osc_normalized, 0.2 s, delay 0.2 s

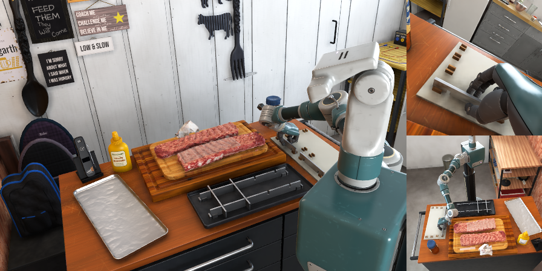R 549 -627 25, 14 -17 -98, -48 -87 8, 13, tips 15 33 124, 24 61 125, 6 61 126, -10 40 66, -22 39 60. Base. Camera -113 578 826, 61 -63 -48, -74 -67 -8

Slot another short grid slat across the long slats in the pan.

[0.000, 0.000, 0.000, 0.000, 0.000, 0.000, 0.96, 0.000, 0.009, 0.000, 0.000, -0.017, 0.001, 0.000, -0.015, 0.001, 0.000, 0.000, 0.000, 0.000, 0.000, 0.000, 0.000, 0.000, 0.000]
